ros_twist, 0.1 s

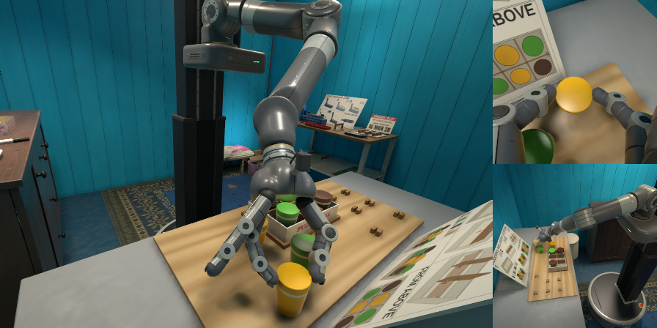R 732 -314 78, 61 -40 -68, -54 -84 0, 47, tips 0 -37 176, 30 118 163, 0 33 178, -30 118 163. Base. Camera 880 -559 341, -70 63 -34, 65 76 8

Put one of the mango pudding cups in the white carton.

twist: {linear: {x: -0.003, y: 0.006, z: 0.177}, angular: {x: 0.00, y: 0.00, z: -0.05}}
gripper: {position: 0.032}
thumb: {thumb_x: 0.000, thumb_y: 0.000, thumb_z: 0.000}
index: {index_x: 0.000, index_y: -0.010, index_z: 0.004}
middle: {middle_x: 0.000, middle_y: 0.000, middle_z: 0.000}
ring: {ring_x: 0.000, ring_y: -0.009, ring_z: 0.012}
cmd_vel: {linear: {x: 0.000, y: 0.000}, angular: {z: 0.00}}
